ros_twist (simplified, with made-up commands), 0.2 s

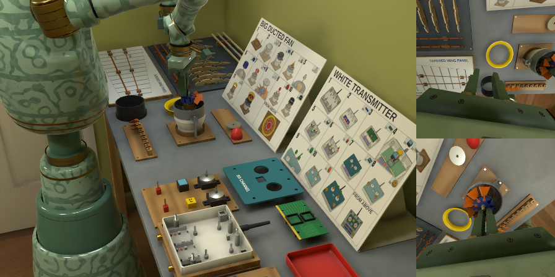R 368 -58 141, 0 -1 -100, -59 -81 1, 5. L 392 151 195, 0 -1 -100, -24 -97 1, 28. Base. Camera 1 -1579 859, 24 84 -49, 95 -29 -3

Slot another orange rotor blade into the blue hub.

right_twist: {linear: {x: 0.003, y: 0.001, z: -0.002}, angular: {x: 0.00, y: 0.00, z: 0.00}}
right_gripper: {position: 0.006}
left_twist: {linear: {x: 0.000, y: 0.000, z: 0.000}, angular: {x: 0.00, y: 0.00, z: 0.00}}
left_gripper: {position: 0.028}
cmd_vel: {linear: {x: 0.000, y: 0.000}, angular: {z: 0.00}}
